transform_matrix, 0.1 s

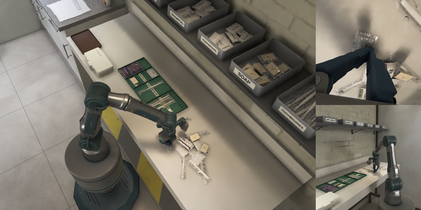R 400 -266 13, 5 0 -100, 100 2 5, 0. Base. Camera -62 -843 1422, 32 49 -81, 84 -55 0
matrix: -0.016 0.999 0.051 0.400 1.000 0.017 -0.002 -0.266 -0.003 0.050 -0.999 0.013; gripper: 0.000
base: 0.000 0.000 0.000

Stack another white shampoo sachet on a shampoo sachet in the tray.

matrix: -0.016 0.999 0.043 0.373 1.000 0.016 -0.001 -0.269 -0.002 0.043 -0.999 0.012
